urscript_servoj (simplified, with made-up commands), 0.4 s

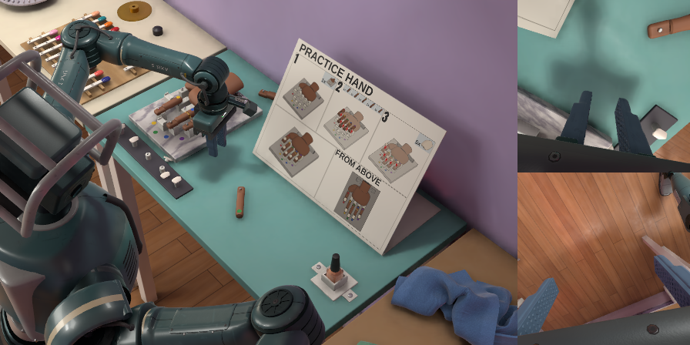R joints 117 28 68 110 65 89 38, 57 -589 950, 0 0 -100, 0 100 0, 110. L joints 109 61 -107 109 -82 87 -6, 429 286 850, -1 0 -100, -80 -60 0, 28. Torso joints 251. Base. Camera 32 -912 2045, 27 65 -72, 91 -41 -3
right: servoj([2.0397, 0.4879, 1.1909, 1.9150, 1.1359, 1.5621, 0.6615])
right: rq_move(0)
left: servoj([1.8979, 1.0598, -1.8731, 1.9066, -1.4239, 1.5141, -0.1054])
left: rq_move(190)
set_torso([0.251])
set_base([0.000, 0.000, 0.0000])

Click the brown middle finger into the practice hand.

left: servoj([1.8796, 0.9596, -1.8694, 1.9337, -1.4224, 1.4768, 0.6610])
left: rq_move(183)
set_base([0.000, 0.000, 0.0001])
